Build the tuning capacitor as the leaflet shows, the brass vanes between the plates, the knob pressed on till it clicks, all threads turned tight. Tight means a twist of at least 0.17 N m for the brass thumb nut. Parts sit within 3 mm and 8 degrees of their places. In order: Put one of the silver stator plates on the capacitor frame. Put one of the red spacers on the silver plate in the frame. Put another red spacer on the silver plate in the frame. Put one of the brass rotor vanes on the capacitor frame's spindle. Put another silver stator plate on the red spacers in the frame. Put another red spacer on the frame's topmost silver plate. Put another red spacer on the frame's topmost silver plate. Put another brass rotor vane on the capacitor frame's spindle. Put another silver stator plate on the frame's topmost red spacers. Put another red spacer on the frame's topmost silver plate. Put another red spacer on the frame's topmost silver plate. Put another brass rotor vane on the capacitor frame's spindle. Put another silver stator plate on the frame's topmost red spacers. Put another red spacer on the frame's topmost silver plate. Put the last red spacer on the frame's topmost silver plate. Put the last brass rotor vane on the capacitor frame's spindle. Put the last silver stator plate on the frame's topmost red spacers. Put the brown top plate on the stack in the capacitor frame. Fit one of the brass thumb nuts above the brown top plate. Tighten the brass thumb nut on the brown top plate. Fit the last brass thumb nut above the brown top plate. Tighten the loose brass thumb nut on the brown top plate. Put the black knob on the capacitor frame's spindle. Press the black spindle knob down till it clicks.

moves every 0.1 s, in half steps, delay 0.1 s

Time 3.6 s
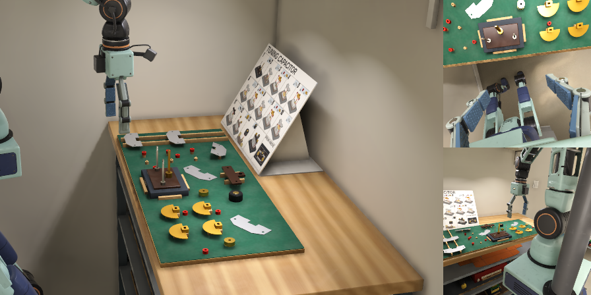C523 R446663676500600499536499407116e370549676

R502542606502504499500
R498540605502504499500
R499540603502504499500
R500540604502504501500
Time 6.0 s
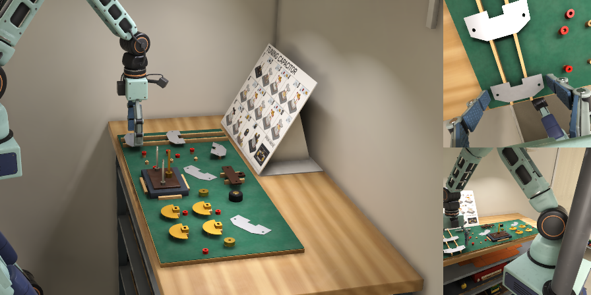C523 R447706758500600499524499403116e400572722

hold
hold
R500500500500500500486
R500500500
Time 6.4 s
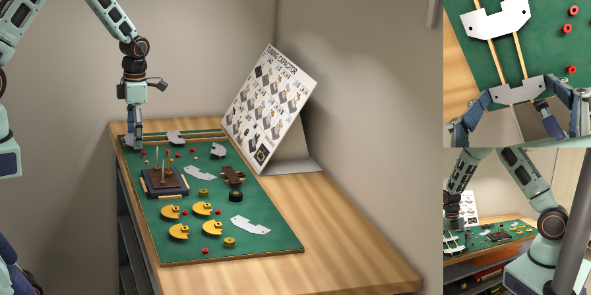C523 R447707758500600500524500403114e400573722

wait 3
R500500500500500500496
hold
hold
R500476500
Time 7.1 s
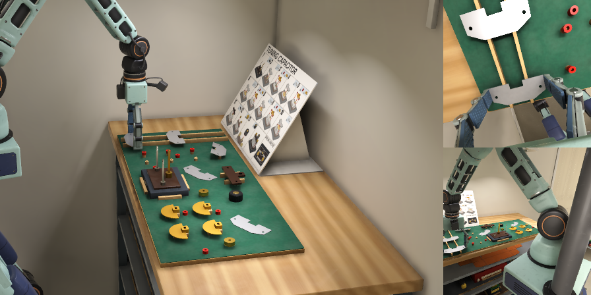C523 R447707758500600499524500403105e400573722

R502454494e478478483
R511444466e480470468
R522448434e490468454
R531450417
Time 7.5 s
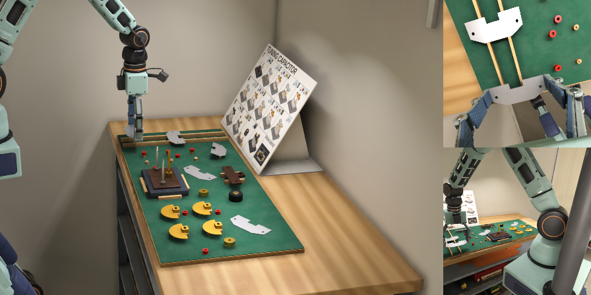C523 R450696751500600500524500403105e397566715

R529452417499500502500
R531450417
R529450417
R532450415
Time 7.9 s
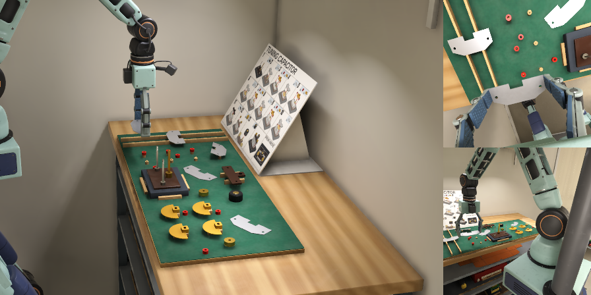C523 R456686733500600500524500403105e395560703

R530456415498500501500
R530466413
R534476408
R534488408
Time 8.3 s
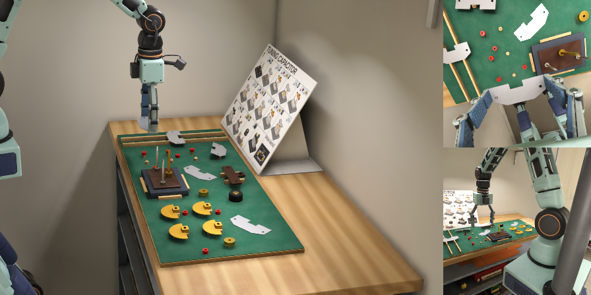C523 R463678714499600499524500403105e394558695

R534496406
R534500406
R533504410
R526530428
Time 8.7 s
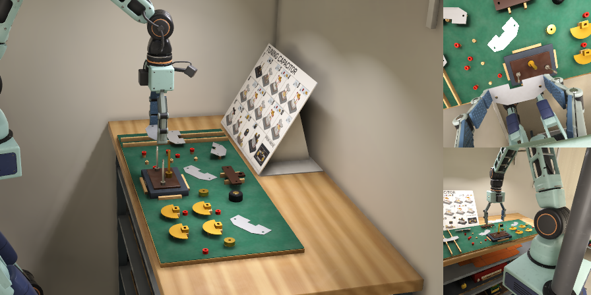C523 R470677694499600499524500403105e398558690

R518552451
R508542477
R502514494498500499500
hold
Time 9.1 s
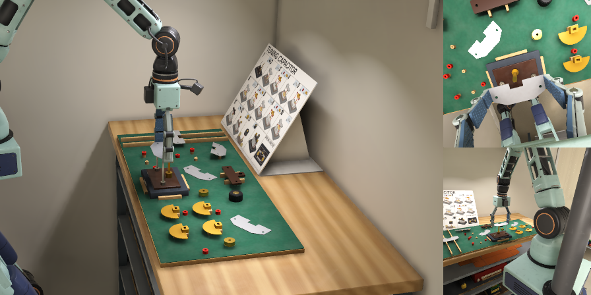C523 R472685687498600499524499403105e404561689

hold
hold
R500504500
R500508500
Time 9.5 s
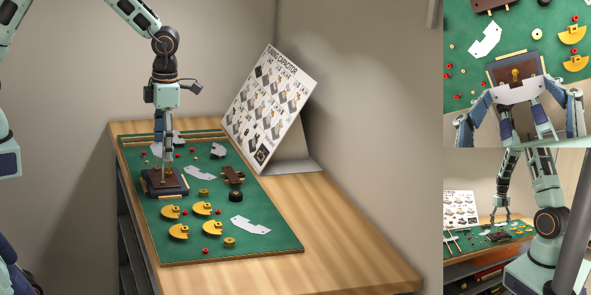C523 R472685687499600498524499403105e404561689

R500508500
R500508500
R500508500
R500508500
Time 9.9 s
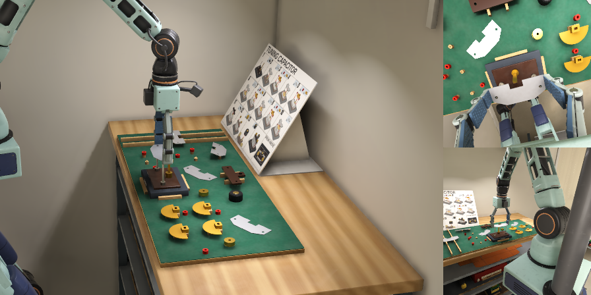C523 R472687687499600498524499403105e405562689

hold
R500502500
hold
hold
R500524500
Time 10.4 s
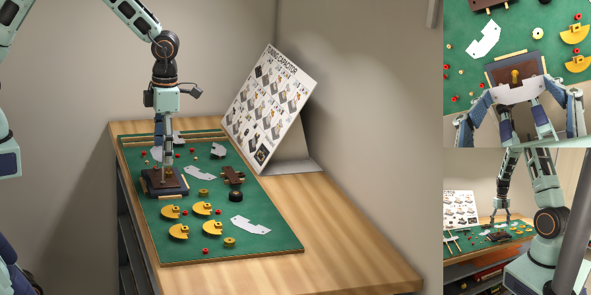C523 R472687687499600498524499403105e405562689

R500550500
R500560500
R500556500
R500538500
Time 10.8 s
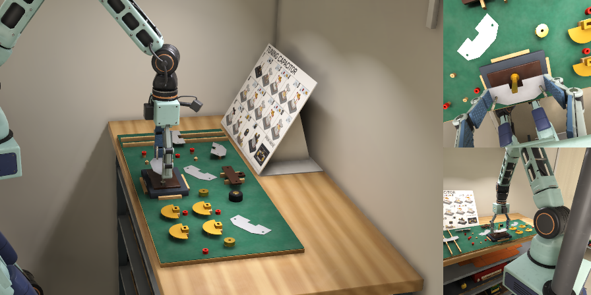C523 R472699687498600498524499403105e412567691

R500522500500502500510
R500508500500502500509
hold
hold
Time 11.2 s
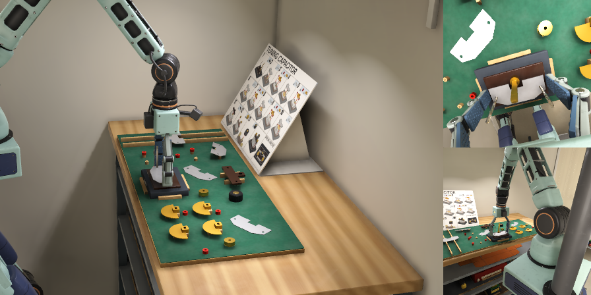C523 R472702687498600498524499403114e414568691

hold
hold
R500470500
R500442500
R498428499
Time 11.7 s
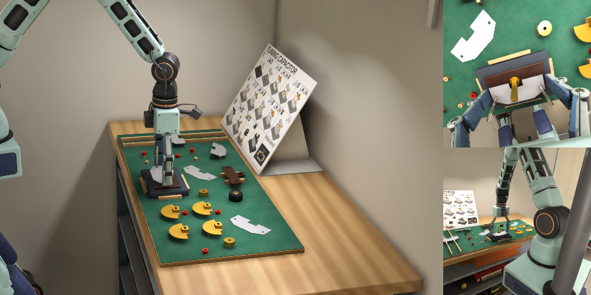C523 R472698687498600498524499403114e410565690

R500430500
R500432500
R498434508500500500460
R487450538500498500460
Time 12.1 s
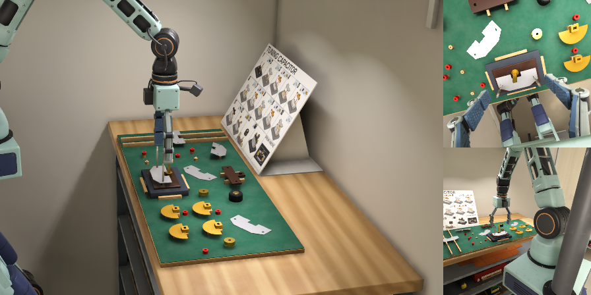C523 R472682687499600499523499403114e401560688

R475470574500500500460
R468488595500500500460
R465498596502500501460
R466504594502500501460
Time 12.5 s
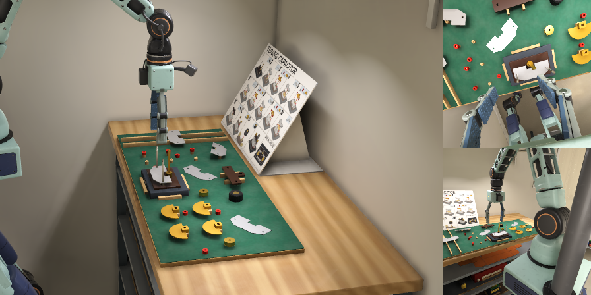C523 R467676703499600499524499403072e395557692

R468510595502500499460
R469526591502500499473
R469546583
R475566570
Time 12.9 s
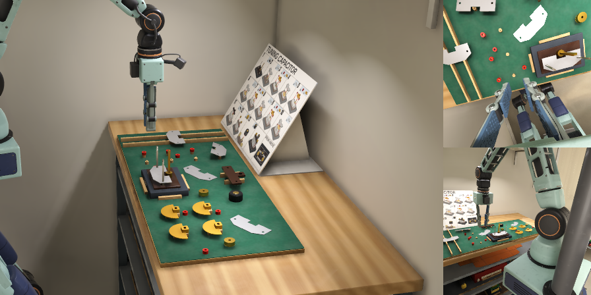C523 R460680723500600500524500403024e394559699

R479572561
R489544534
R497514512
R500500500
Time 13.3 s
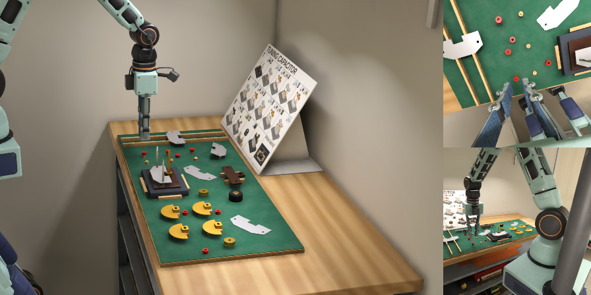C523 R456692733500600500524500403024e398563705

hold
R500506500
R500530500e510512517
R500558500501498498500
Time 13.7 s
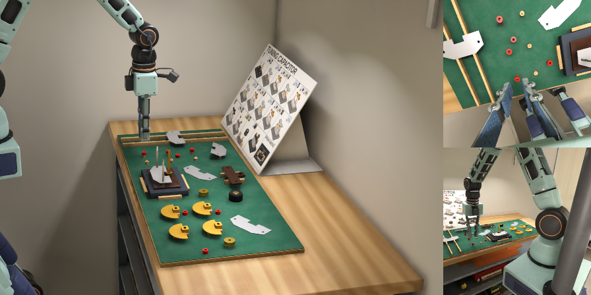C523 R456693733500600500524500403024e399564706

R502560501
R502540499500500500500
R501518498
hold
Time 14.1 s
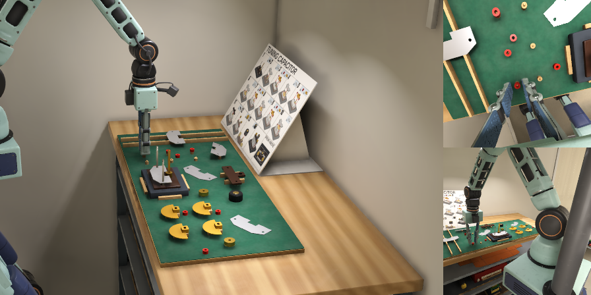C523 R456704733500600500524500403024e404568710

hold
R500500500500500500486
hold
hold
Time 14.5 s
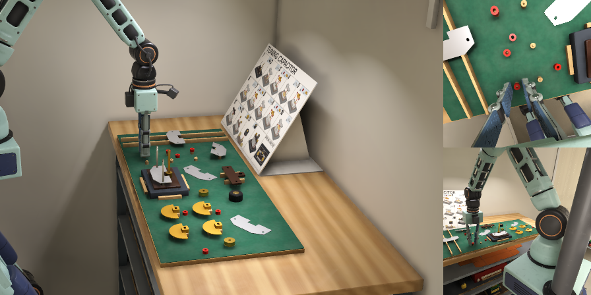C523 R456704733500600500524500403015e404568710

hold
hold
hold
R500478500
R502456494
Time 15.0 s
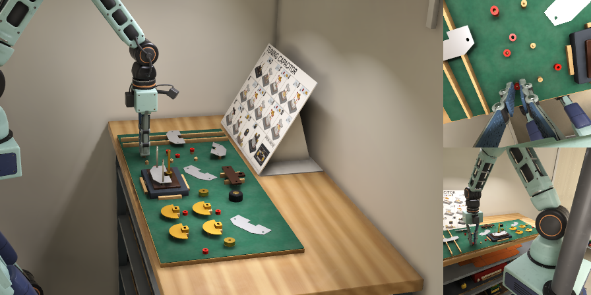C523 R456704733500600500524500403013e403567709

R509438467
R521430437
R526426422
R526428420
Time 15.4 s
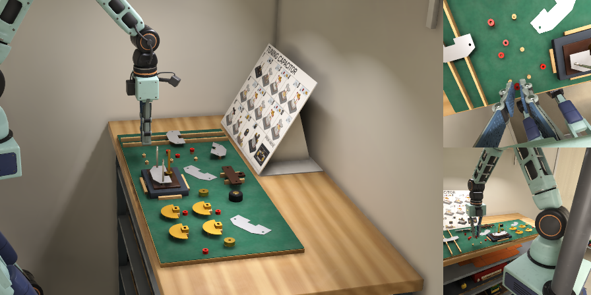C523 R459690724500600501524501403013e397560700

R529430417
R530444413
R530484413
R527522418
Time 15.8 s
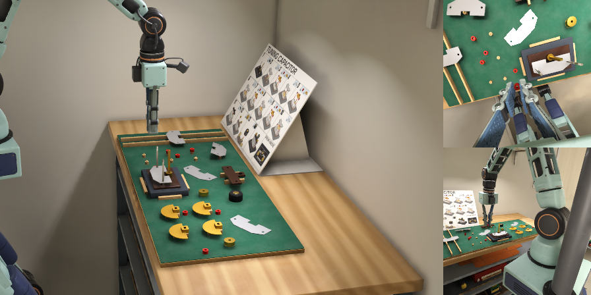C523 R465677706500600501524501403013e395557692

R516528448
R507512483
hold
R499500502
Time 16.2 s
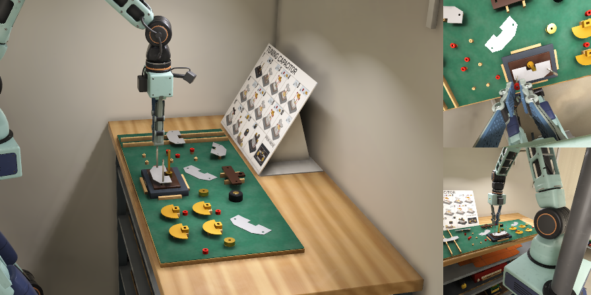C523 R468681697500600500524500403013e398558691

hold
R500504500
R499510502
R499510502
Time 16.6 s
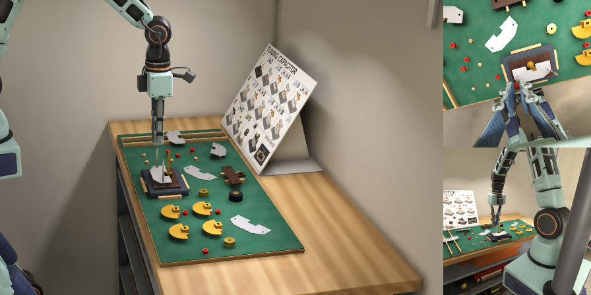C523 R468681697500600500524500403013e398559691

R500508500
R500508500
R500508500
hold
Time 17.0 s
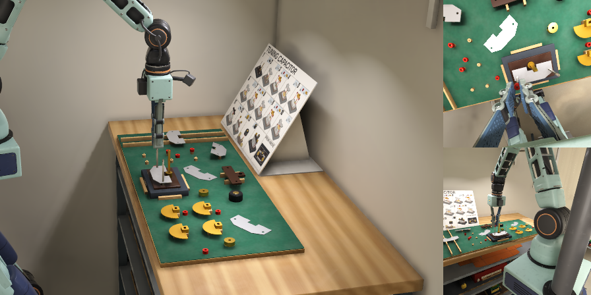C523 R468683697500600500524500403013e399559691

hold
hold
R500524500
R500548500
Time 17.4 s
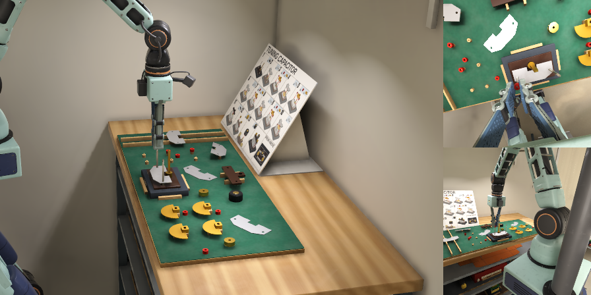C523 R468685697500600500524500403013e400560692

R500560500
R500554500
R500536500501500498500
R500520500501500498510
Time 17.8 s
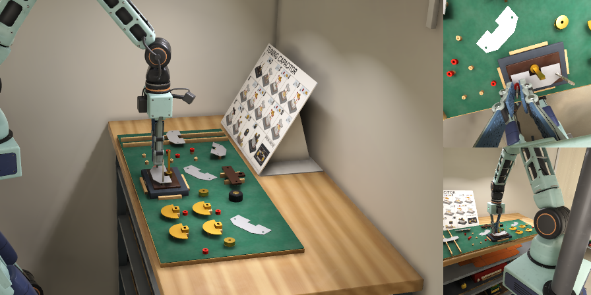C523 R468696697500600500524500403013e407564693

R500508500500500500508
hold
hold
hold
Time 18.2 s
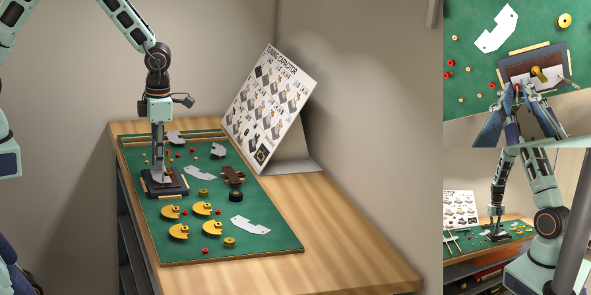C523 R468697697500600500524500403021e407564694

hold
R500464500
R500428500
R498412499
R503420505500500500503
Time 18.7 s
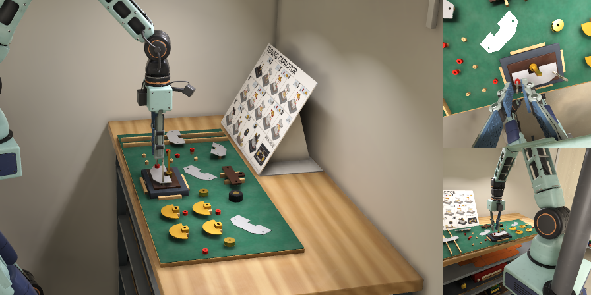C523 R468685697501600500524500403021e400560691

R520444534
R535468568
R541498586
R542518588
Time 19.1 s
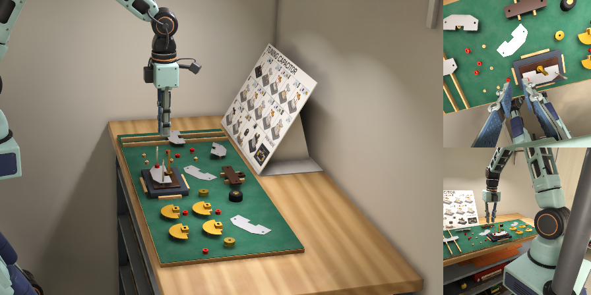C523 R474677710500600500524500403024e401561695

R541534584
R542544582
R540548580
R539550577
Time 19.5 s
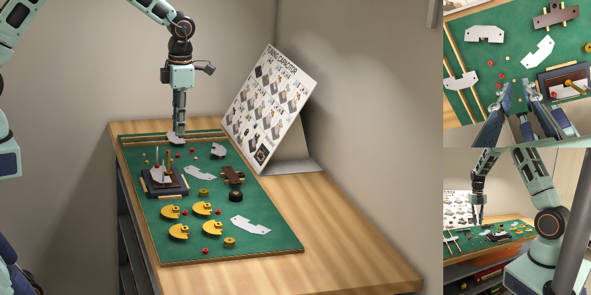C523 R483686727500600500524500403024e411571705

R538550579
R536548574
R523530546
hold
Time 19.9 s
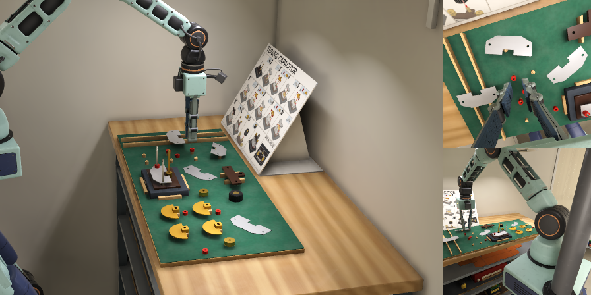C523 R490695742500600499524500403024e419582714

hold
hold
R502520501
R500540500
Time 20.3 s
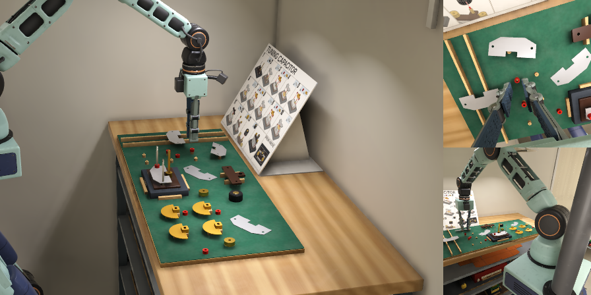C523 R490696742501600500524500403024e419582714

R501546498
R501534498
R500518500
hold
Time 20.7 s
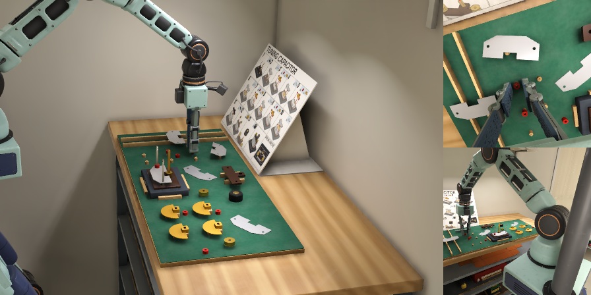C523 R490704742500600500524500403024e421585715

hold
R500500500500500500486
hold
hold
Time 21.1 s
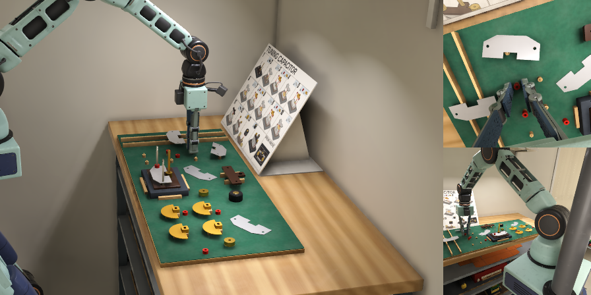C523 R490704742500600500524500403013e422585715

hold
hold
R500500500500500500497
R500500500500500500497
R500500500500500500497
R500500500500500500506
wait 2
R500478500
R499456496
R491444466
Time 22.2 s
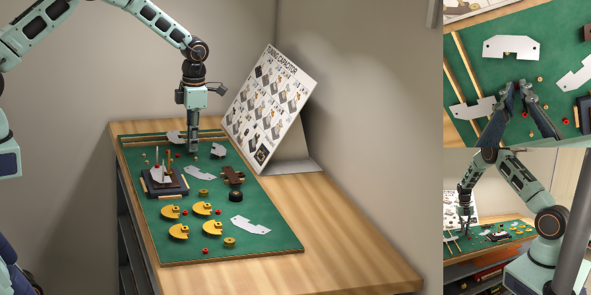C523 R490701742501600500524500403012e420583714

R483442435
R481440420
R481442420
R480444422
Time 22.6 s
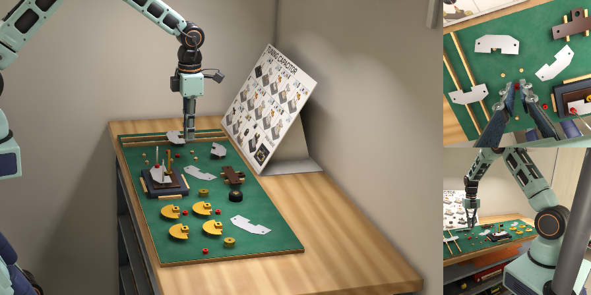C523 R486687726501600501524500403012e413572704

R479444419
R476452413
R477464411
R476478406
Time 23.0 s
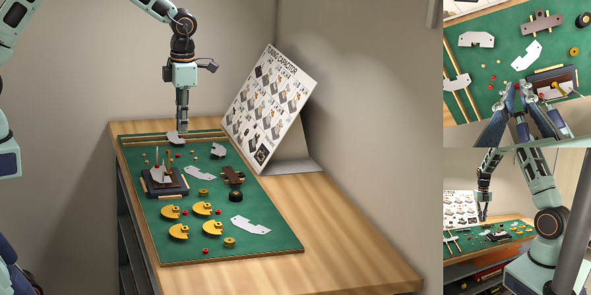C523 R482677710501600501524500403012e405563695

R477490404
R477498402
R477504404
R477522411
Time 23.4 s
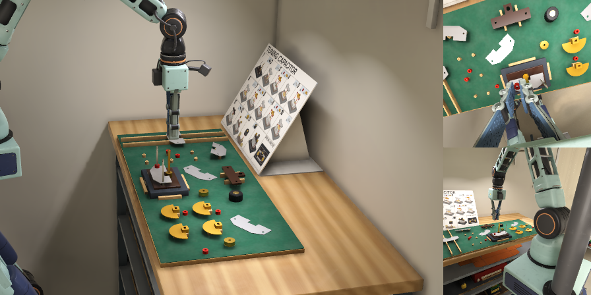C523 R477675689501600501524500403012e401559686

R480536422e506500485
R488528453498500499500
hold
hold
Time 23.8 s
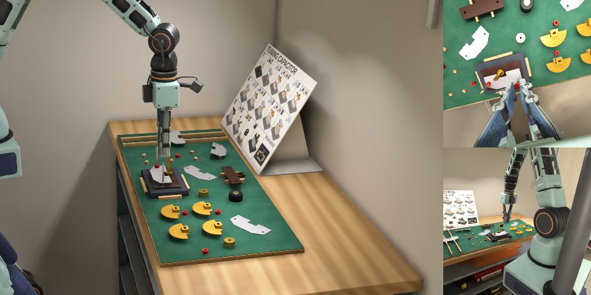C523 R473681676501600500524500403012e402559684

hold
hold
R500506500
R500510500
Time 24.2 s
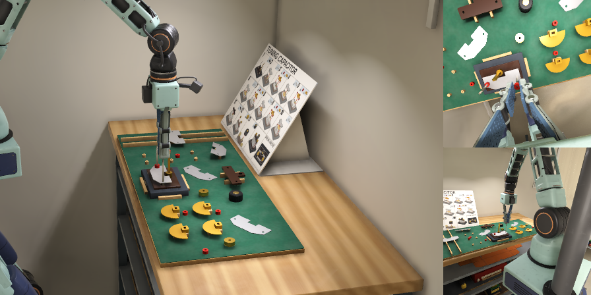C523 R473681676501600500524500403012e402559684

R500510500
R500508500
R500508500
R502508501
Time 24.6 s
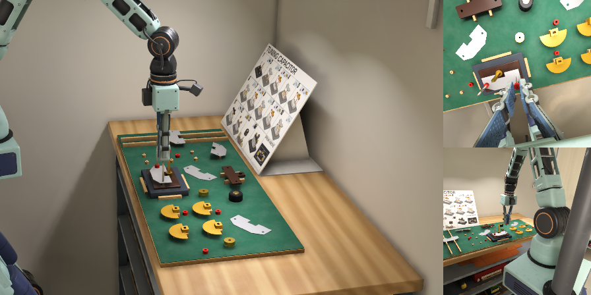C523 R473683676501600500524500403012e403560684

hold
hold
R500500500
hold
R500504500
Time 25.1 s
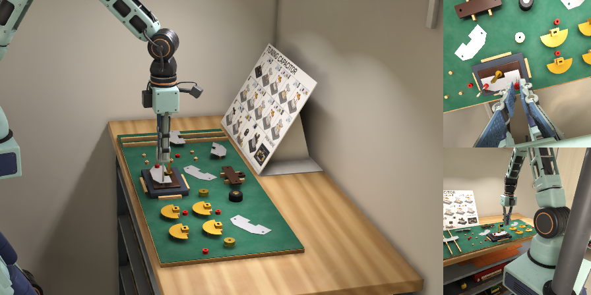C523 R473684676501600500524500403012e404560685

R500524500
R500546500
R500556500
R500552500
